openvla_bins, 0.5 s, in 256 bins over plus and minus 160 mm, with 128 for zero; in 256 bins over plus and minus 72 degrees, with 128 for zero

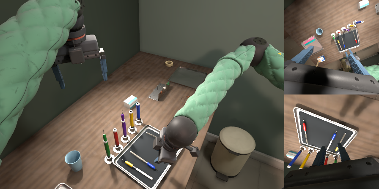R 61 227 696, -26 58 78, -10 78 -62, 38. L -169 -43 538, 2 77 63, 95 -21 23, 110. Camera 731, -2 -77 -63

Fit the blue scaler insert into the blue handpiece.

124 155 148 118 151 177 88 128 128 128 128 128 128 255
